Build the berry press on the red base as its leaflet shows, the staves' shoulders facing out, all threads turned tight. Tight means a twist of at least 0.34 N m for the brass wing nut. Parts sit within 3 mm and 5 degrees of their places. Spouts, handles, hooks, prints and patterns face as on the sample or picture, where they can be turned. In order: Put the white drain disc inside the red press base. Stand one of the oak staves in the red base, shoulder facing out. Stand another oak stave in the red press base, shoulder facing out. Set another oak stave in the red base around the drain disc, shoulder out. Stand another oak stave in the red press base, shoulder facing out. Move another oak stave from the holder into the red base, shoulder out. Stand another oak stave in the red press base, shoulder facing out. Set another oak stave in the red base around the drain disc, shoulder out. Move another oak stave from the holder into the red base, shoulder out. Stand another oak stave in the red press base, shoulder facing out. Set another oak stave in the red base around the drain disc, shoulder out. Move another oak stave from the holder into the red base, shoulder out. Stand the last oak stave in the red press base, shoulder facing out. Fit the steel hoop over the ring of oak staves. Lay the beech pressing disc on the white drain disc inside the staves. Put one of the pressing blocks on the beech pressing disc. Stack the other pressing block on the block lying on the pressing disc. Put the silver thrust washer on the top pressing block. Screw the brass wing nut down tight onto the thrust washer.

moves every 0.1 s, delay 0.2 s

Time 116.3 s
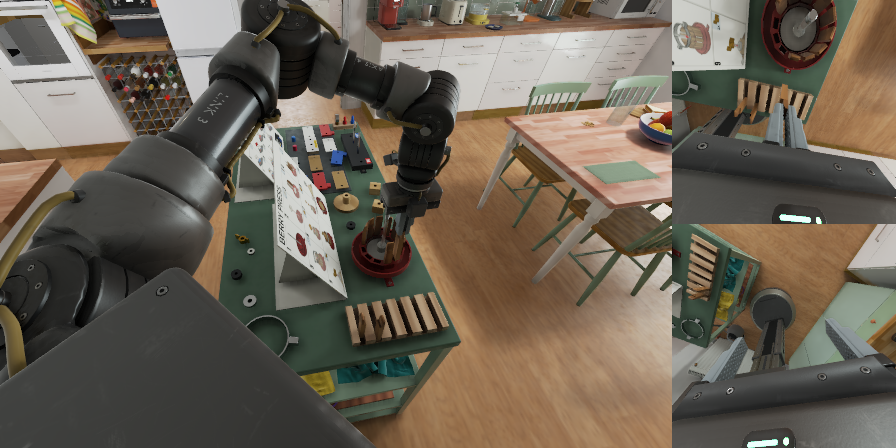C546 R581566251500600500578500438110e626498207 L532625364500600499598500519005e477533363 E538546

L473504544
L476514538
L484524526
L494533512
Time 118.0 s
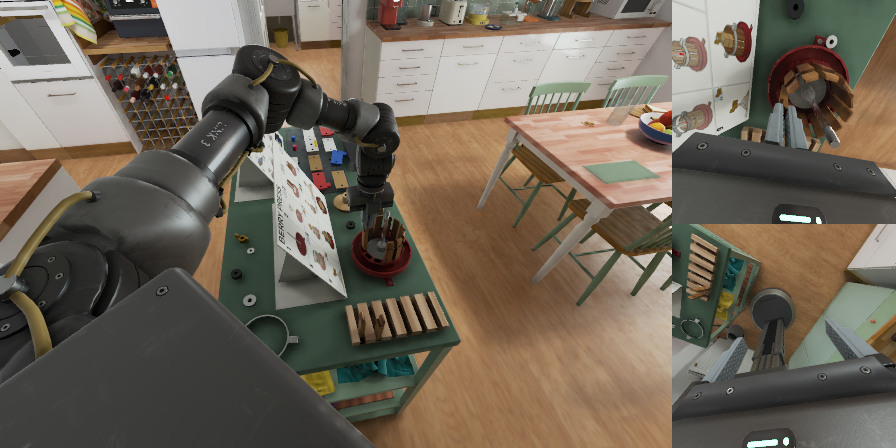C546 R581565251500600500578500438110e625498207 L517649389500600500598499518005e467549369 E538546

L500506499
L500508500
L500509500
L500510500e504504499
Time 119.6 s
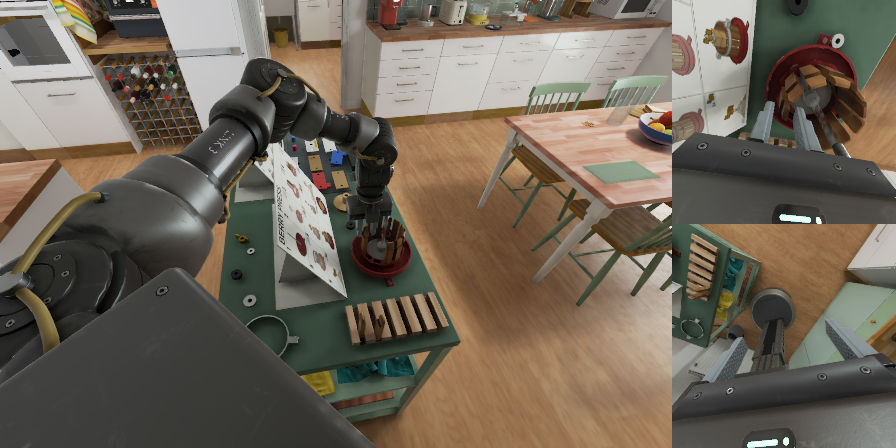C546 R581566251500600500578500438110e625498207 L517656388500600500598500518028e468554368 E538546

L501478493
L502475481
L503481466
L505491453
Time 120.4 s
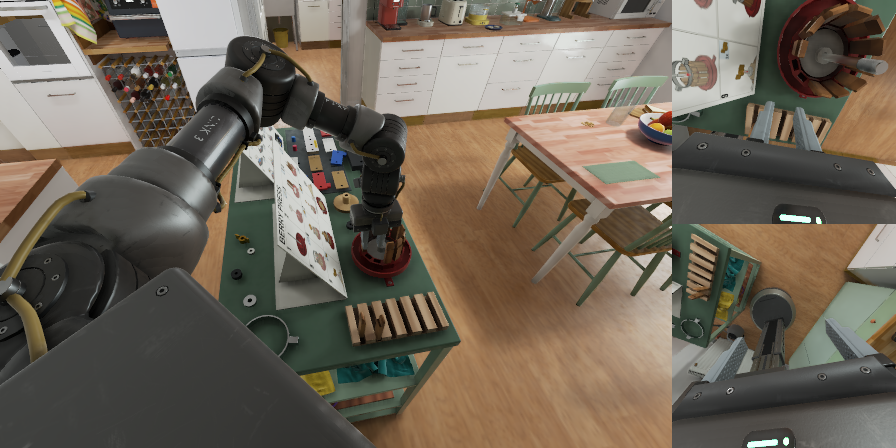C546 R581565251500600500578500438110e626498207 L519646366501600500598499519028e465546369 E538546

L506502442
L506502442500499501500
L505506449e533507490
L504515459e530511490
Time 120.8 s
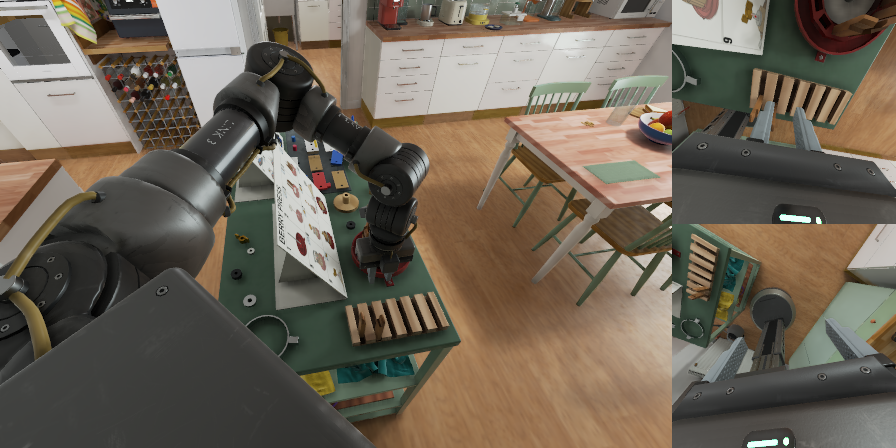C546 R581565251500600500578500438110e625498207 L522647342501600500598499519028e473548367 E538546

L502522472499500500500
L500526488
L499524498
L499520501
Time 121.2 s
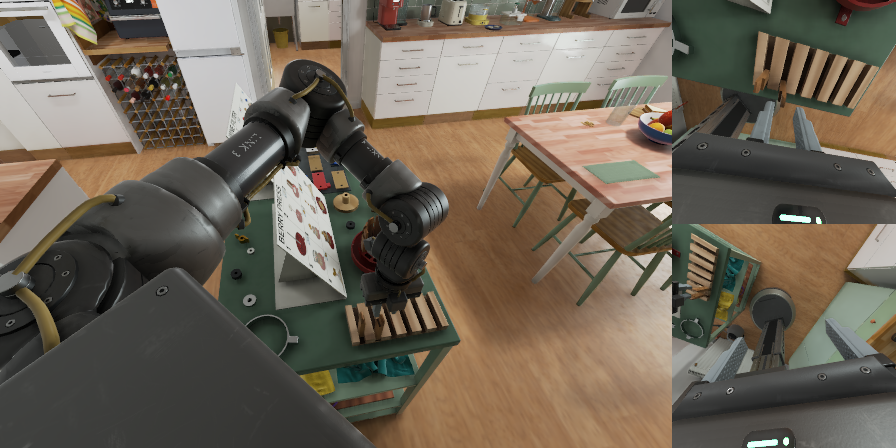C546 R581565251500600500578500438110e625498207 L523653326500600500598500520028e485553364 E538546

L500513501
hold
hold
hold
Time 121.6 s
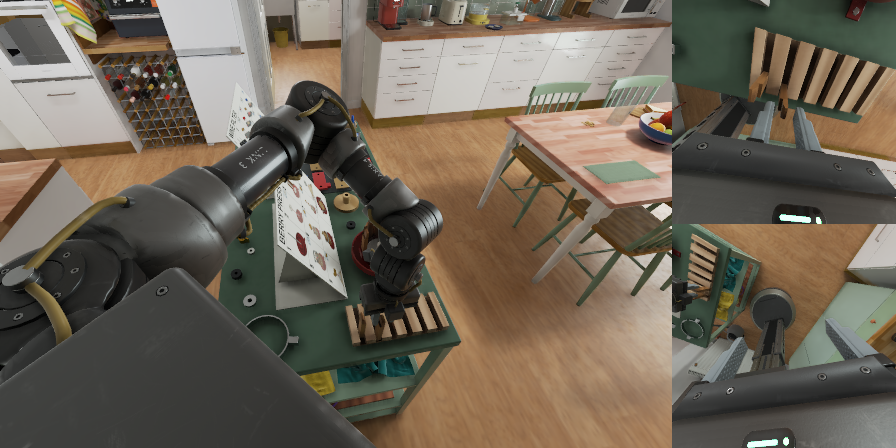C546 R581565251500600500578500438110e625498206 L523661326500600500598500520028e486560363 E538546

hold
L499500500500500500472
hold
hold
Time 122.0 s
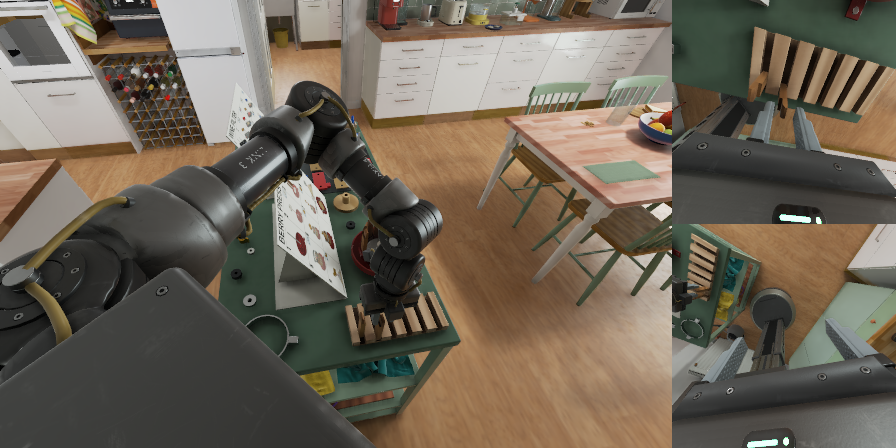C546 R581565251500600500578500438110e625498207 L523661326500600500598500520028e486560363 E538546

hold
hold
hold
L500495500
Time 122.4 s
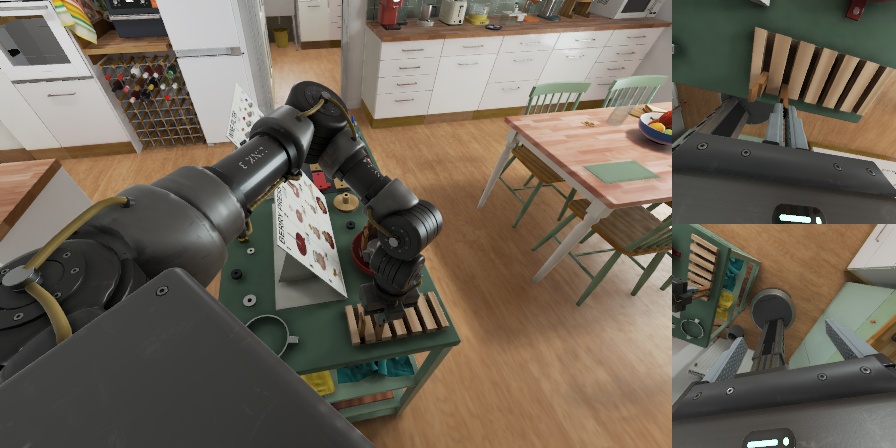C546 R581565251500600500578500438110e625498207 L523661326500600500598500520005e486560363 E538546

L500485500
L501473500500499500500
L501463500500497500500
L500455500500494500500e495462500
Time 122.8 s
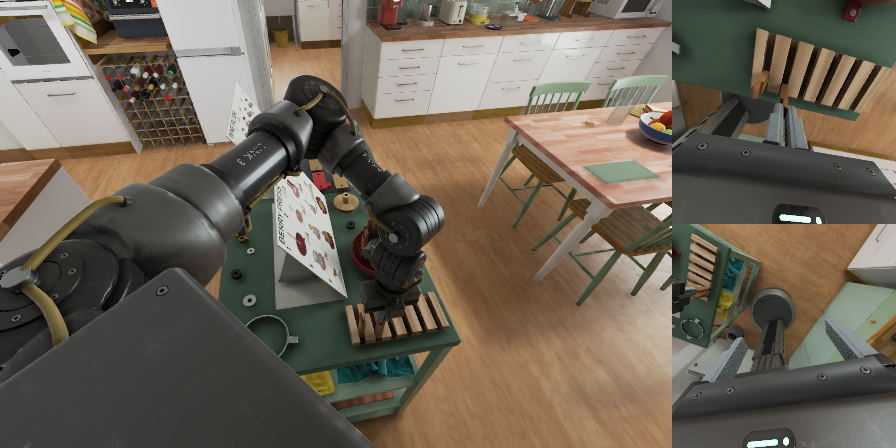C546 R581565251500600500578500438110e625498207 L523657326500600500598500520005e485558363 E538546

L499448499500491500500e493456499
L499448506500490500500e487457499
L499454519500489500500
L498467533499489501500
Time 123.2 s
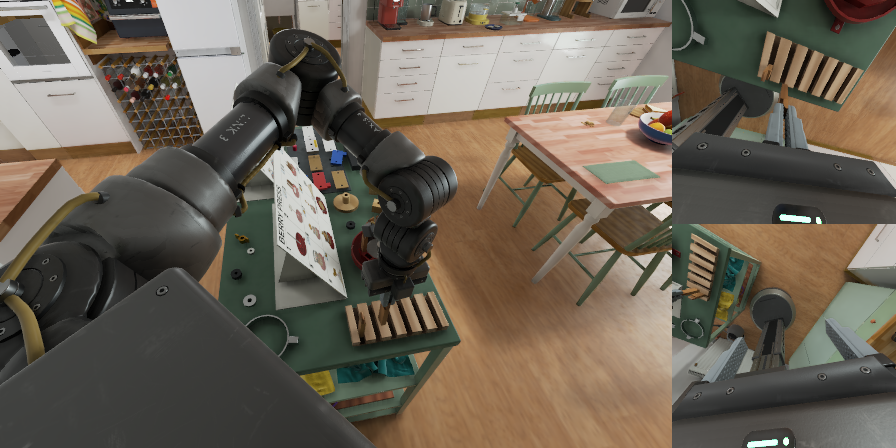C546 R581566251500600500578500438110e625498207 L523637326501600500596499529005e483543363 E538546

L498483545500489501500
L498495551500490500500
L498498553500491500500
L498498552501491500500
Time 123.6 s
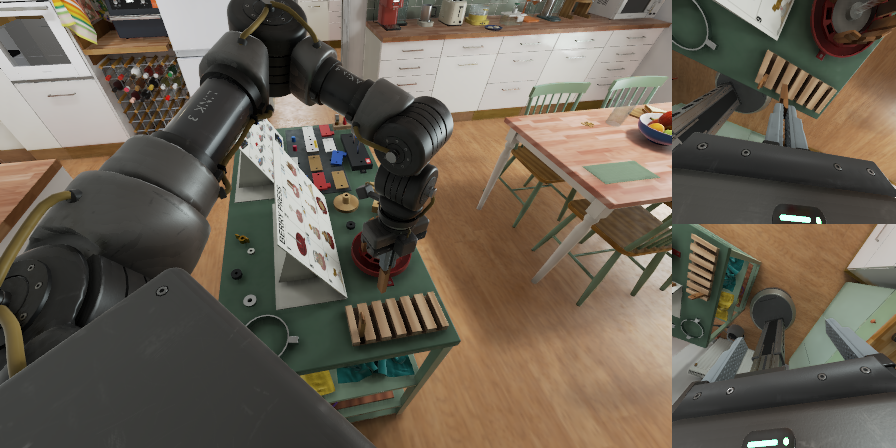C546 R581566251500600500578500438110e625498207 L522625339500600500590500543005e473533365 E538546

L498497552501491500500
L498498551501491500500e492498501
L498498551501491499500
L498505546501492499500
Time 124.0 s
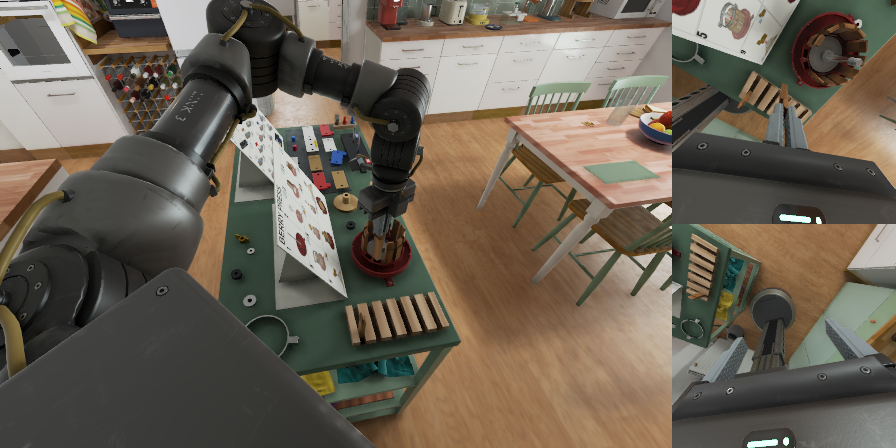C546 R581565251500600500578500438110e625498207 L521624364500600499583501556005e465534367 E538546

L498518535501494500500
L499530521501497500500
L500536508
L500537501
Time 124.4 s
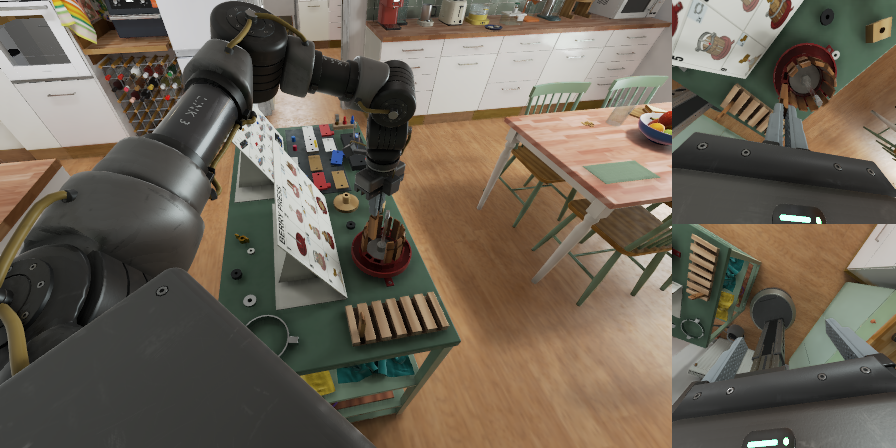C546 R581565251500600500578500438110e626498207 L521629381500600500577500564005e465536367 E538546

L500536499500500500500
L500530499
L500520499
L501511499
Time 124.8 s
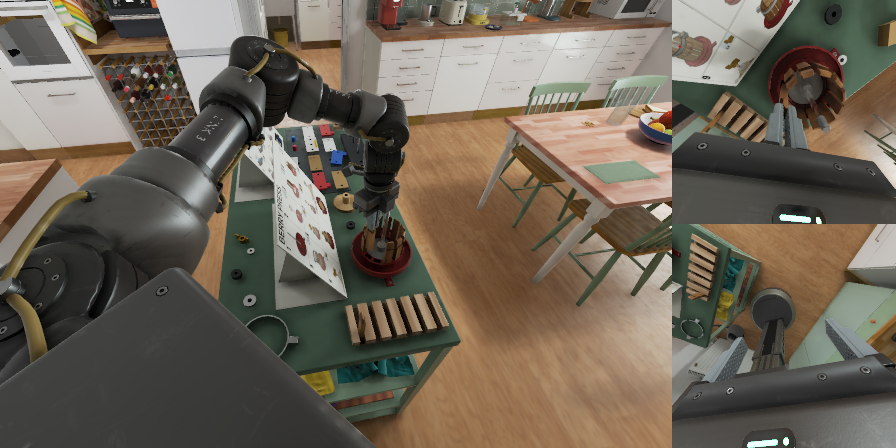C546 R581565251500600500578500438110e625498207 L520644382500600500576500564005e467546368 E538546

L501504500
hold
hold
hold
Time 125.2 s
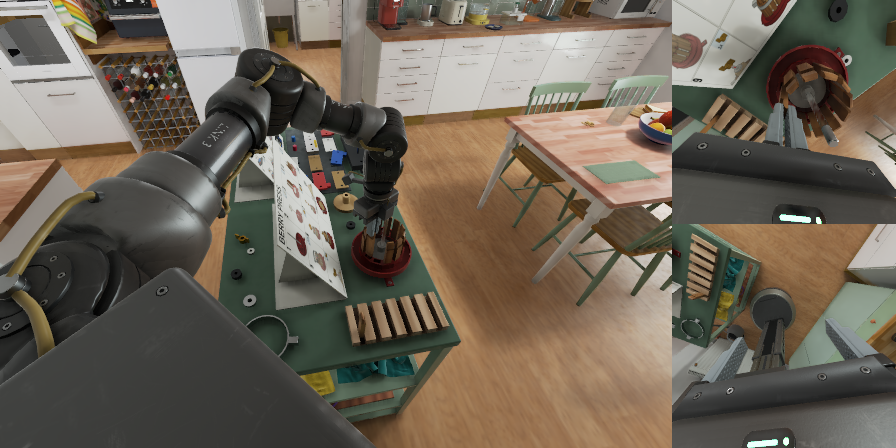C546 R581565251500600500578500438110e625498207 L521648382500600500576500564005e468550368 E538546

hold
L499501499
L499503498
L499505498
L500506499
L500507500
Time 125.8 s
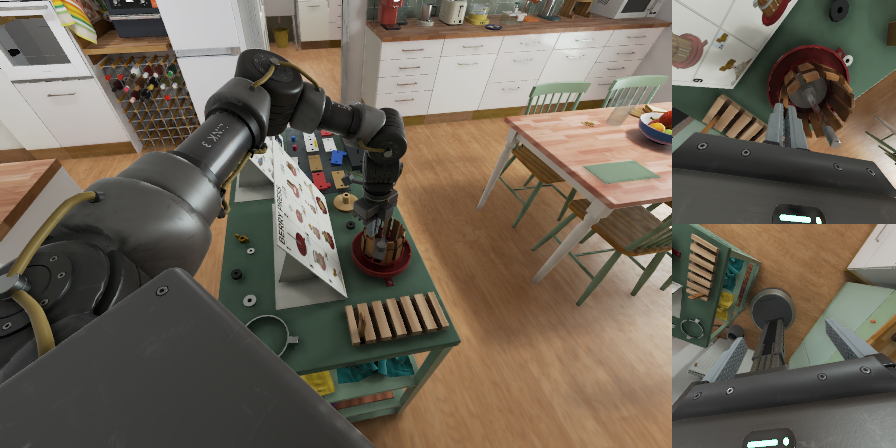C546 R581565251500600500578500438110e625498207 L520649382500600500576500564005e468551368 E538546

L500508500
L500510500e503502500
L500511500e503504500
L500508500
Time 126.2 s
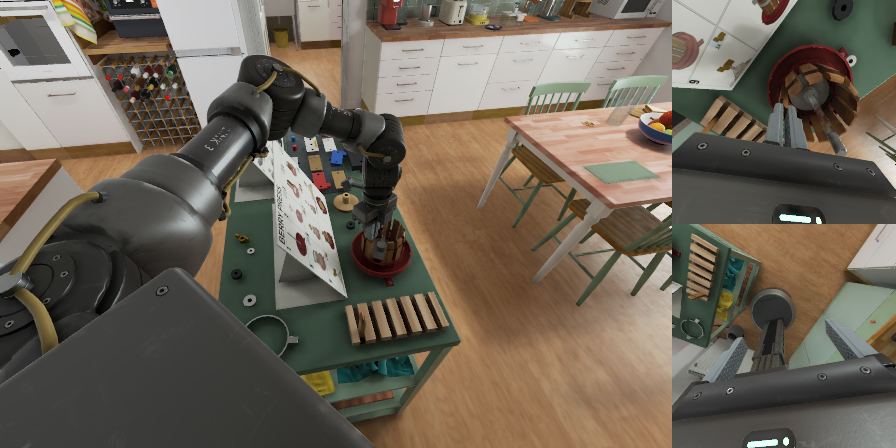C546 R581565251500600500578500438110e625498207 L520651382500600500576500564005e468553369 E538546

L500505499
hold
hold
L500502500
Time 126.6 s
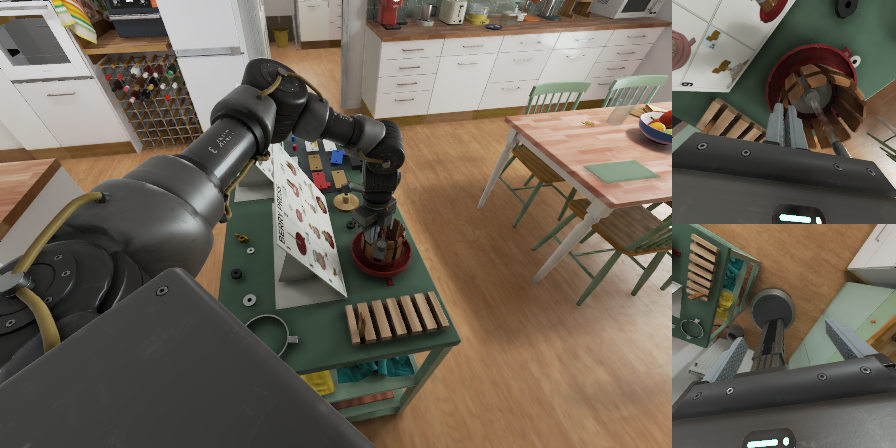C546 R581565251500600500578500438110e625498207 L520655382500600500576500564005e469554368 E538546

hold
L500502500500500500523
hold
hold
hold
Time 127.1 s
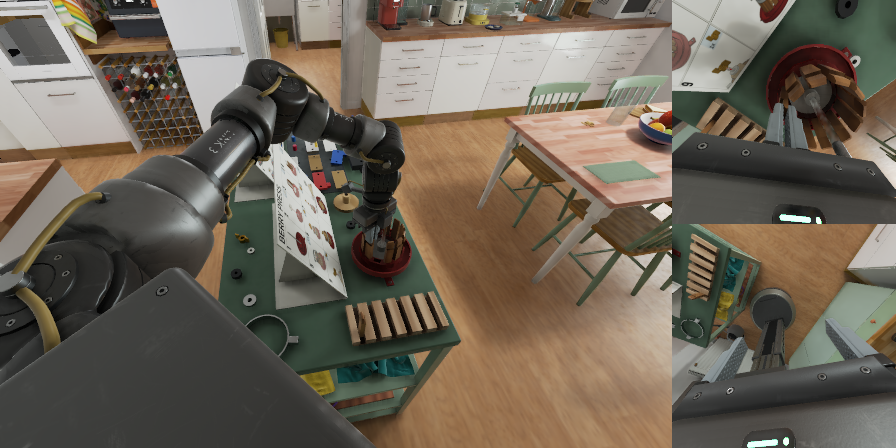C546 R581565251500600500578500438110e625498207 L520655382500600500576500564006e469554368 E538546

L499498500
L499489499
L500479497
L498476485500504500500
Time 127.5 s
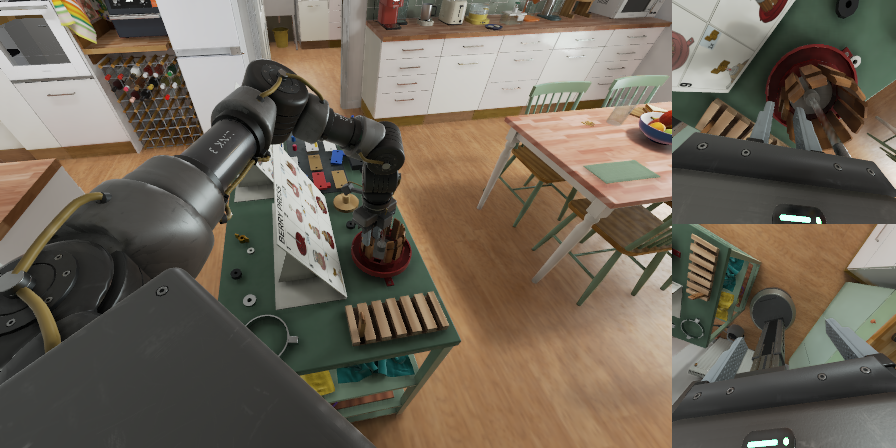C546 R581565251500600500578500438110e625498206 L520655382500600500576500564028e469554368 E538546

L495478471500509500500
L492488455500513500500
L491497446500515501500e495493501
L490502440500517501500e504496499
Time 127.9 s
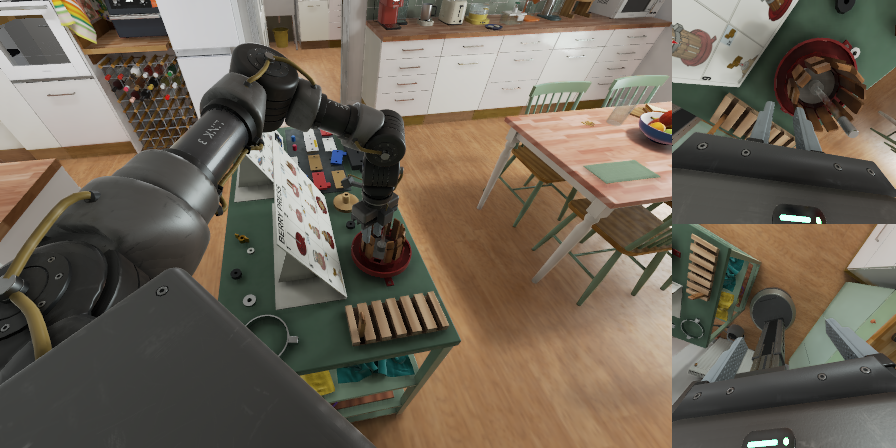C546 R581565251500600500578500438110e625498206 L519646375500600500580499560028e465548369 E538546

L491502440499518500500e508499498
L490503440499518500500e513503497
L490503442499517500500e520505495
L492510448500515500500e525510495
